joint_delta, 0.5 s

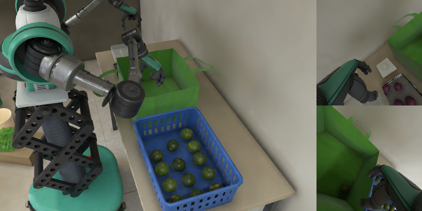R joints 68 37 -74 120 44 -106 78, 412 -88 236, -23 -14 -96, 96 -16 -21, 66, tips 15 7 124, 24 87 126, 6 87 125, -10 40 66, -22 39 60. L joints 5 40 19 120 44 -89 5, 446 389 267, -2 -1 -100, -100 1 1, 57, tips 15 -11 124, 24 -82 126, 6 -83 125, -10 -41 66, -21 -40 59. Torso joints 288. Base. Camera 146 -1065 990, 22 72 -66, 95 -30 0

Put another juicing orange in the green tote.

R406801528593421837395501t500500500i500500500m500500500r500500500l501500500 L501500499499500500500501t500500500m500500500r500500500l500500500 B500500500
